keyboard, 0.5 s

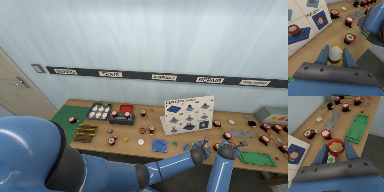R 594 739 275, 71 58 39, 48 0 -88, 52. L 421 757 285, 65 59 48, 60 0 -80, 45. Base. Head 20 44. Camera 1673, 0 70 72, 100 0 0

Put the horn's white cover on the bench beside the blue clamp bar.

R> x9 L> a89 f3 s15 q2 x4
